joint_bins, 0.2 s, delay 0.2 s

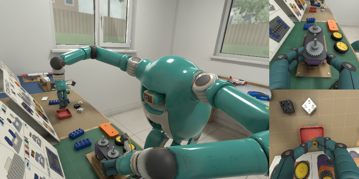R joints 107 91 -84 101 104 -79 -56, 502 -361 873, 0 6 -100, 3 100 6, 11, tips 0 -13 144, 12 15 146, -12 16 147. L joints 74 83 -59 106 -41 48 -166, 476 155 856, 0 -82 -58, -100 1 -1, 45, tips 0 32 145, 12 -31 146, -12 -30 146. Torso joints 388. Base. Camera 710 515 1255, -61 -73 -31, -78 63 6

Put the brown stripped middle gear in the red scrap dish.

128 128 128 128 128 129 128 0 128 128 128 128 128 128 128 128 128 128 128 128 128 128 128 128 61 128 128 128 128 128 128 128 128 128 128 128 128 128
